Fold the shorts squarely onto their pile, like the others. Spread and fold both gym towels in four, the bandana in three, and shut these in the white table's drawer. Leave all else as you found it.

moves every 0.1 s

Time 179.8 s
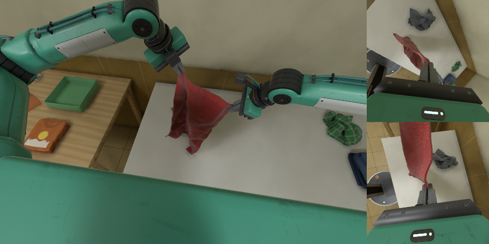C558 R551626343464587533525475594003e651560282 L504594355536590525580457542003e395569331 E509557

R505483499501501492500 L494500498499486500500
R505483499501500493500 L495500498499487500500
R504482499501500493500 L495501498499487500500
R504482499501501492500e495483507 L495501498499486500500
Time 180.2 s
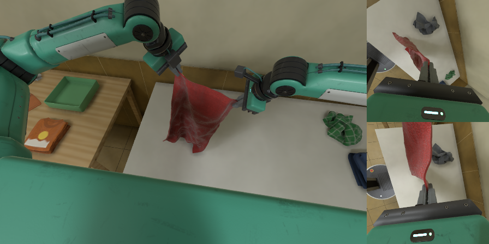C558 R553619343474590534523471593003e650555284 L502595355530590530569458559003e396569331 E509557

R503482499501501492500 L495500498499486500500e501497502
R502482499502501492500 L495500498499487500500
R502482499502501492500 L494500498499487500500
R502482499501501492500 L495501498499486499500
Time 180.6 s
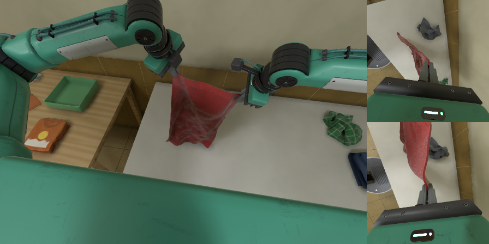C558 R555611343486592536521467592003e647547287 L500595354523591534555459572003e397567332 E509557

R502481499501501492500 L495500498499486499500
R502481499501501493500 L495500498499487500500
R501481499501500493500 L495500498499487500500
R501483499501500493500 L495500498499488500500
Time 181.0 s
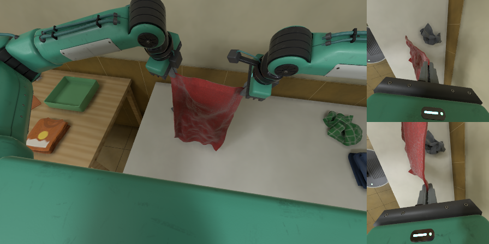C558 R556603343497593537518464592003e644541290 L498596354516592537539460583003e399568333 E509557

R501485499501501494500 L496500498499490500500
R501487499501501495500 L496500498499491500500
R501489500501501496500 L497500498499493500500
R501491499501500497500 L498500498500495500500
